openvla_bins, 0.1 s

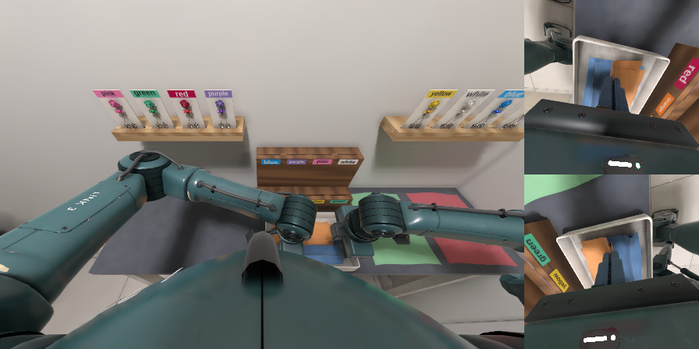R 211 184 488, 1 53 85, -1 85 -53, 2. L 65 185 485, 1 53 85, 0 -85 53, 2. Base. Head 0 48. Camera 545, 0 -67 -74

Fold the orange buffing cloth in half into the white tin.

128 133 129 129 128 128 1 128 133 129 129 128 128 0 128 128 128 128 128
